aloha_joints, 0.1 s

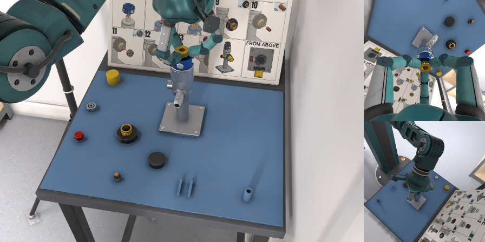R joints 19 37 74 -33 -89 -126, 558 -226 176, 0 1 -100, -19 98 1, 20, tips 0 -17 135, 17 10 136, -16 9 136. Torso joints 804. Base. Camera 14 -358 613, 65 16 -74, 23 -97 -1
[0.330, 0.648, 1.297, -0.584, -1.558, -2.197, 0.13, 0.000, -0.017, 0.135, 0.017, 0.010, 0.136, -0.016, 0.009, 0.136, 0.804, 0.000, 0.000, 0.000]

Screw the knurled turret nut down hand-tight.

[0.309, 0.754, 1.091, -0.705, -1.748, -1.786, 0.03, 0.000, -0.009, 0.130, 0.004, 0.003, 0.127, -0.003, 0.002, 0.128, 0.804, 0.000, 0.000, 0.000]
